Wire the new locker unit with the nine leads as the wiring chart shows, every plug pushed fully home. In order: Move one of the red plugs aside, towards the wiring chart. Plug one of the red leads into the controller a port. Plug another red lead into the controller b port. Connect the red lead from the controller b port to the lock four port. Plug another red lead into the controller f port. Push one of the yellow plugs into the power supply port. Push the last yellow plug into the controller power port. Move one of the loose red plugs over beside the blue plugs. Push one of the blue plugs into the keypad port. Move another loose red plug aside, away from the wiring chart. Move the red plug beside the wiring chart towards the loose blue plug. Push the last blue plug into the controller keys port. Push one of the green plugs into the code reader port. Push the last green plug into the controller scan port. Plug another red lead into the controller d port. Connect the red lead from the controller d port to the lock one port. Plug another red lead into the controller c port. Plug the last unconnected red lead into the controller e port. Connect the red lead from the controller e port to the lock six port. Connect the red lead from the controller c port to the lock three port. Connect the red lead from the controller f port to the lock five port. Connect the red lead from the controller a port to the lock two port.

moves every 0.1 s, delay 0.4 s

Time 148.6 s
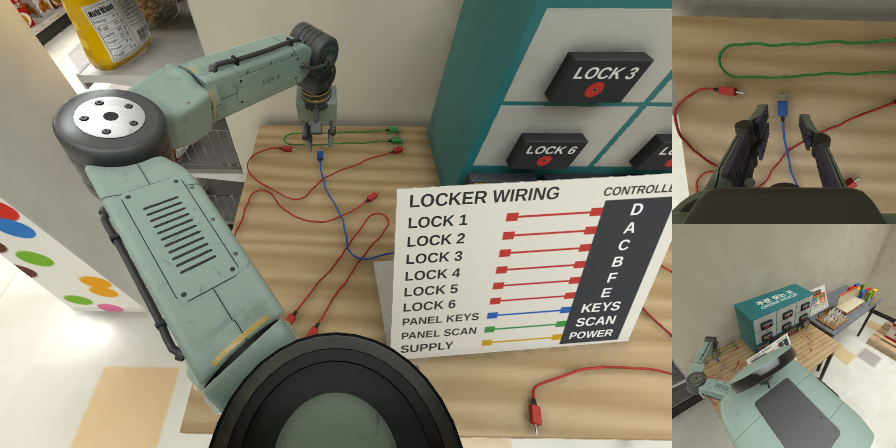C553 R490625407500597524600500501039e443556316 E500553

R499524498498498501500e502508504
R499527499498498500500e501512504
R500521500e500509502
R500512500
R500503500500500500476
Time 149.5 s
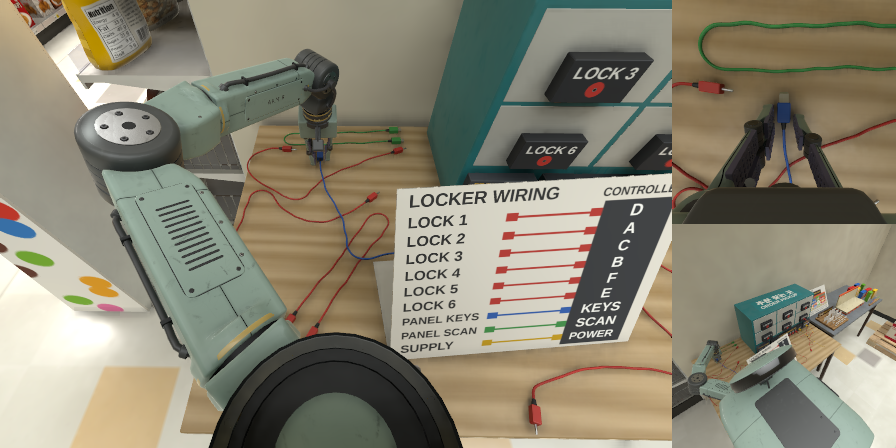C553 R489636407499597522600500503024e444561318 E500553

hold
R500497499
R502482496
R504465492498500500500
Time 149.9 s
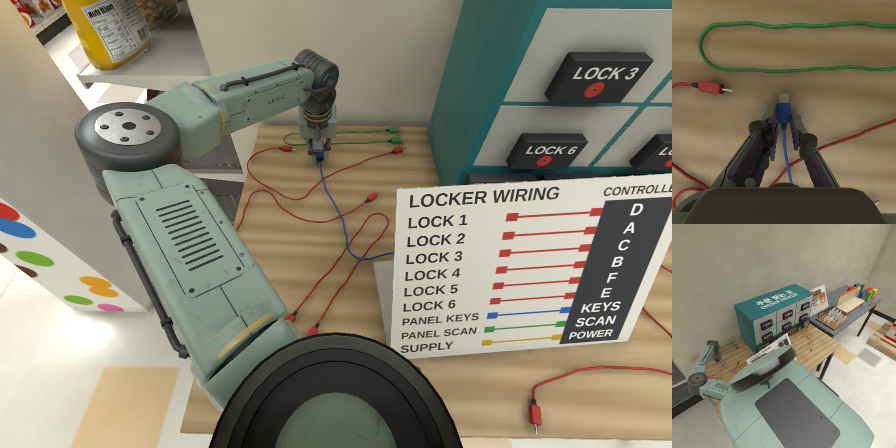C553 R489636407499598522600500503016e444561318 E500553

R507453485496501500500e502473493
R511448479496501500500
R514449473499501499500e493481486
R516451469503501499500e486489482
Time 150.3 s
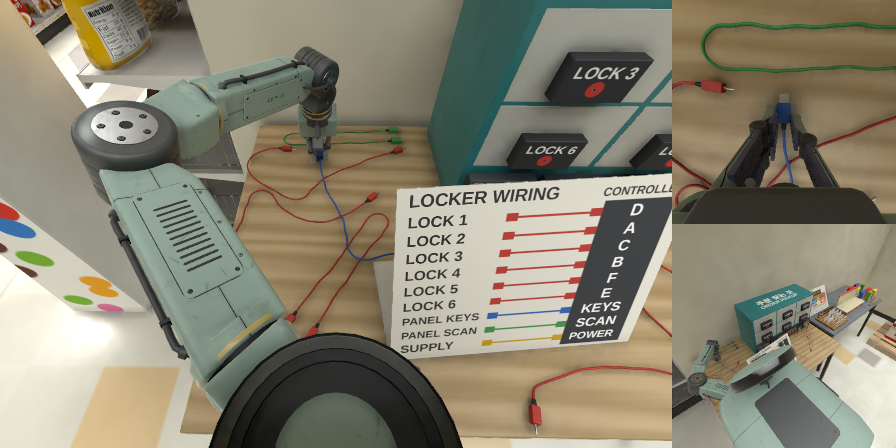C553 R490633406499597522600500503016e443559317 E500553

R517454467506501499500e482495480
R518454465508501498500e482500481
R519454463510501498500e482500480
R518456463511501498500e486491478
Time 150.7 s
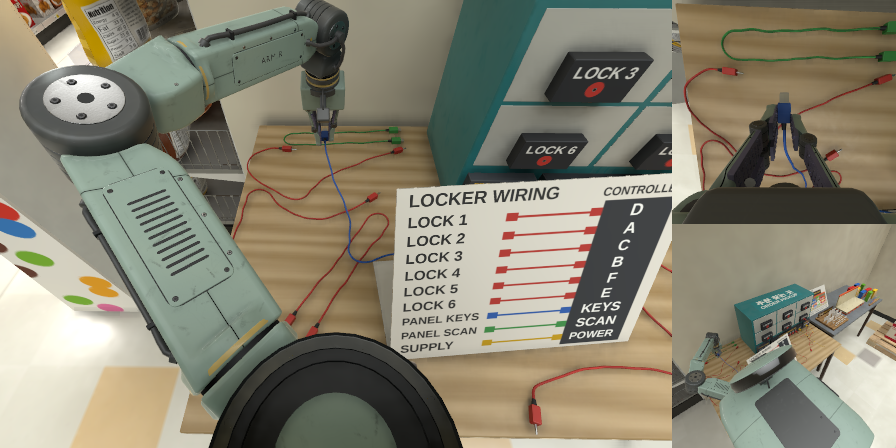C553 R494611398500598520600500502016e442549312 E500553

R520456463512501498500e488497483
R520457463512501498500e491499487
R519459465512501498500
R517463467512501498500
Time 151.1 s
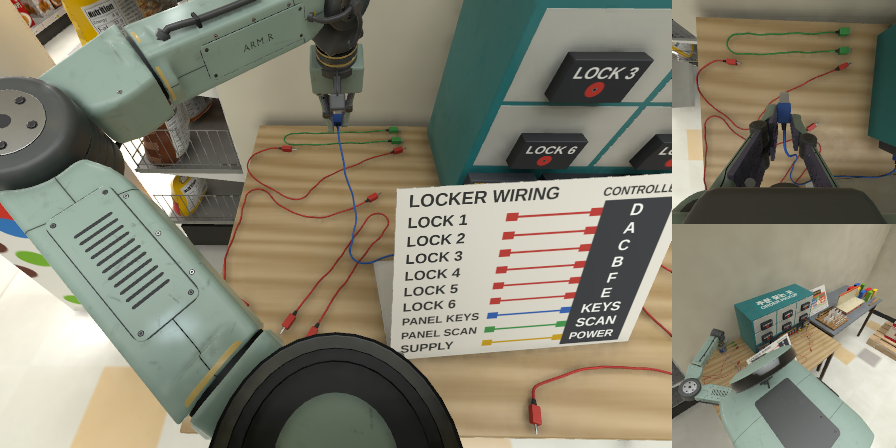C553 R502591383502595532600498501016e435547303 E500553

R513471474510501498500
R509481483506500498500
R505491493502500499500
hold
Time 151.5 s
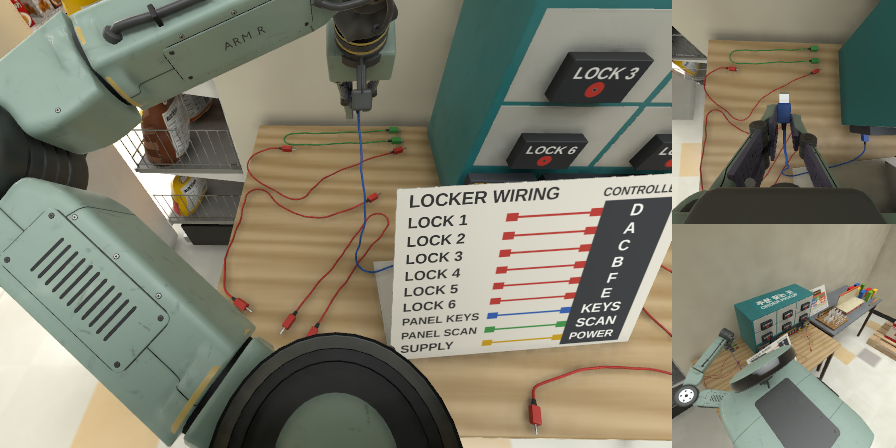C553 R510572367505587549600495498016e431544296 E500553

hold
hold
hold
hold
